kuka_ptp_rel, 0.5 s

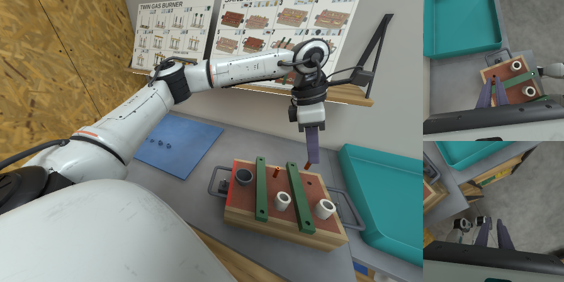R joints 124 72 -99 125 -67 103 -110, 330 -300 198, 0 0 -100, -26 -97 0, 20. L joints 101 31 -86 84 -73 78 -19, 538 57 198, 11 -39 -91, -96 -29 1, 11. Torso joints 295. Base. Head 45 38. Camera 132 60 477, 56 55 -61, 70 -71 0

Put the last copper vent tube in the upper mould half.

R: PTP_REL {A1 -0.02, A2 0.08, A3 -0.01, A4 0.01, A5 -0.04, A6 -0.01, A7 -0.07}
L: PTP_REL {A1 -4.01, A2 -3.50, A3 -1.62, A4 -1.96, A5 -2.72, A6 -3.97, A7 -1.13}
L: GRIP(0.0)
